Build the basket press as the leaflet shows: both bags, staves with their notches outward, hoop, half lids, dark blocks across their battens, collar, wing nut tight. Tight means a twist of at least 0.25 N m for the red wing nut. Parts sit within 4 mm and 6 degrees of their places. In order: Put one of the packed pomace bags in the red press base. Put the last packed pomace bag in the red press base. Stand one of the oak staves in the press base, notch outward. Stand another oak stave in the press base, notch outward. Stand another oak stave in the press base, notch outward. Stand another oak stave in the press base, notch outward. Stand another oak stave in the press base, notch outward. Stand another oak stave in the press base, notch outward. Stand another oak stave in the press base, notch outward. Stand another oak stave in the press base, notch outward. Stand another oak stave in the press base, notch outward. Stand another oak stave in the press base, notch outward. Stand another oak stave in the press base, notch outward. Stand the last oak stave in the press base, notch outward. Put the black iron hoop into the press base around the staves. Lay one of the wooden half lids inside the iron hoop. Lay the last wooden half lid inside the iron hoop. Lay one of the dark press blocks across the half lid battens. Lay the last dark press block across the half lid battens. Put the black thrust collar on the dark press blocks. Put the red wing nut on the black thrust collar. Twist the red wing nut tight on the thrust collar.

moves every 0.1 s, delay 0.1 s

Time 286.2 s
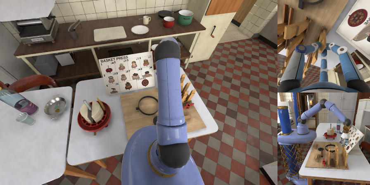C554 R549667409500600500477500597006t500485647i506506646m493506645e526564342 E487554

Ri487489491m512490492
Ri488489491m511490492
hold
Rt500514493
R500497500
R500485500
R498472499500499500500i489488491m510489492
R489466496500493500500
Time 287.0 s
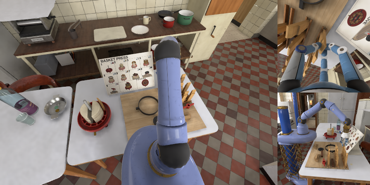C554 R549664408500600500477500597004t500485646i506505645m494505645e526563341 E487554

R477466491500486499500
R462476485500477499500
R449485481500468500500i486491490m514491491
R444491479500465500500
R443494478500464499500
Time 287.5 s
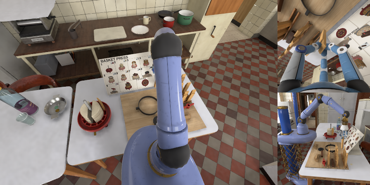C554 R533650402500600501445499583004t500485646i506505645m494505645e521551330 E487554

R442494478500464499500
R442494478500464499500
R442495478500464499500
R442494477499464499500
R442494478499464499500
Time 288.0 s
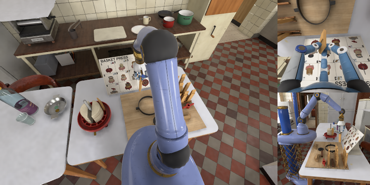C554 R501647390501600503404500528004t500485646i506505645m494505645e513544320 E487554

R443495478500464499500e484498490
R443494478500464499500e483500491
R442494478500464499500e484502494
R442495478500464499500e483504497
R443495478500464499500e482506498
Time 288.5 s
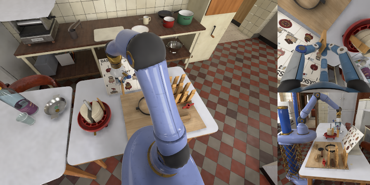C554 R468644378502600504409504458004t500485646i506505645m494505645e505543314 E487554

R443494478500464499500
R444495478500465499500
R450497479500469499500
R459500479500476499500
R474508480500486500500
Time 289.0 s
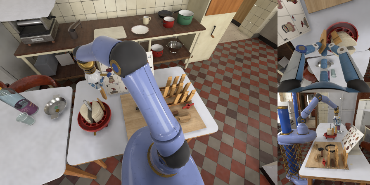C554 R437641366503600505455506411004t500485646i506505645m494505645e494549314 E487554

R487516482500494500500
R495515489
R499511496
R501507500
R500503501
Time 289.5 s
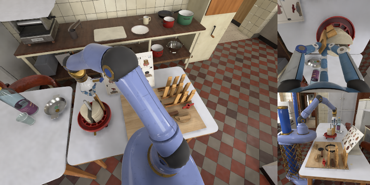C554 R430648358503600505468506405004t500485646i506505645m494505645e489551314 E487554

R500501500
hold
R501500500
hold
R500500500
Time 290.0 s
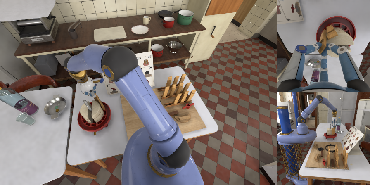C554 R430649358503600505468506406004t500485646i506505645m494505645e489552314 E487554

hold
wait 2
R500501500
R499503499500501500500
R498504499
R498504499500501501500
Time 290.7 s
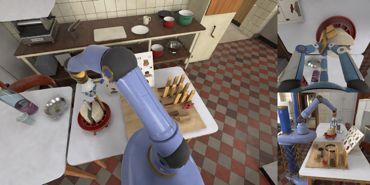C554 R429650358503600505467506406004t500485646i506505645m494505645e488552314 E487554

R498504499
R499504499500501500500
R499505499
R500506499
R501506500
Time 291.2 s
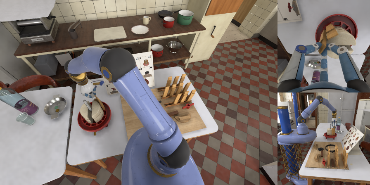C554 R428653358502600505466506406004t500485646i506505645m494505645e487553315 E487554

R500505500
R500505500
R500505500
R500505500
R500505500
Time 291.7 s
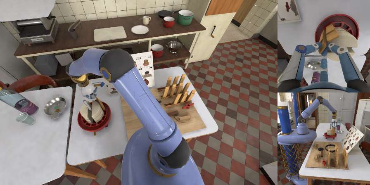C554 R428656358502600505466506406004t500485646i506505645m494505645e486554315 E487554

R501505500
R501505500
R500504500
hold
R500500500
hold
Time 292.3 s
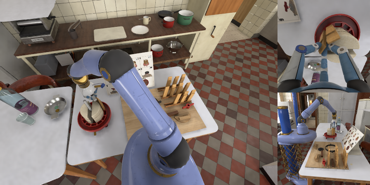C554 R428658358502600505465506406004t500485646i506505645m494505645e486555316 E487554

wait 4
Rt500513494i487491491m512492492
Rt500506498i494496497m506496497
Rt500499500i501500500m499500500
hold
Rt500499500i501501500m499501500
Rt500499500i502501500m498501500
Rt500497500i503502500m497502500
Rt500496499m497502499
Rt500497499i504502500m496502500
Rt500500499i505502501m495502501
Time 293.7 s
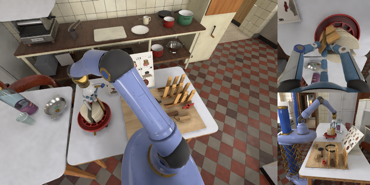C554 R428658358502600505466506406013t500480647i509507646m491507645e486555316 E487554

Rt500502501i505502501m495502502
Rt500502501i504501501
Rm497500501
Ri502500500m498500500
hold
R500499500
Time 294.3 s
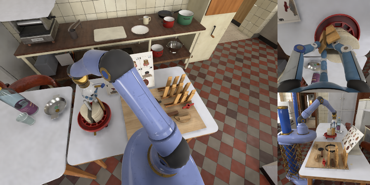C554 R428658358502600505466506406021t500481647i516509647m484509646e486555316 E487554

R500489500
R500475500
R505467501500503500500
R513466503500508500500t500499499i501501500m499500500
R526477506500515501500t500498499i502501500m498501500
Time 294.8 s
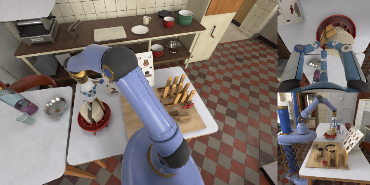C554 R430647358502600506462506408022t500481647i516509646m484509646e489551314 E487554

R538492509500522501500t500498500
R549502512500528501500
R556506514499532501500
R559506515499535502500
R560506515500535501500
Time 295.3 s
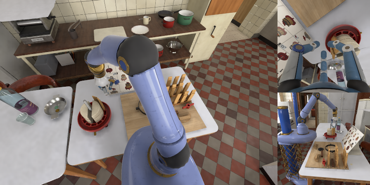C554 R455645364501600504422504438026t500479647i518510647m482510646e501542310 E487554

R560506514500534501500
R559507514499534501500
R559507514499535501500
R560507515499535500500
R559506515499534500500e510500505
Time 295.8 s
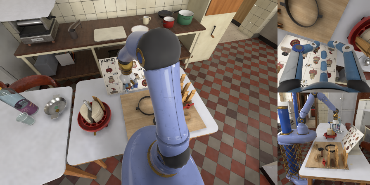C554 R488649372501600503400501501026t500479647i518510647m482510646e512538309 E487554

R560506514500534501500
R559506514500534500500
R560507514499535500500
R559507514499535500500
R559507514500534500500
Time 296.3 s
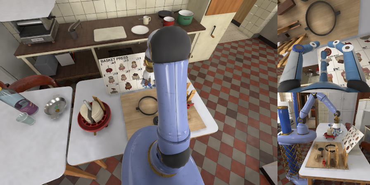C554 R522653380500600501423500563026t500479647i518510647m482510646e519539315 E487554

R558507513500533500500
R555506513500532500500
R545505511500526500500
R534504508500520500500
R520505505500512499500
